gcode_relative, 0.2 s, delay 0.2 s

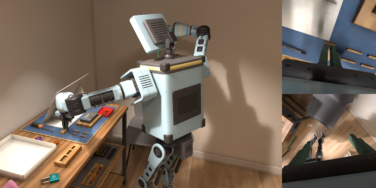R 436 -362 1259, 0 0 -100, 0 -100 0, 110. L 415 533 885, 5 3 -100, -77 -64 -6, 8. Base. Camera -921 972 1728, 71 -58 -40, -62 -79 3

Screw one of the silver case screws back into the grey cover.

T2 G91 G1 X0.5 Y-3.2 Z15.4 A0.0 B0.0 C0.0 S0.2
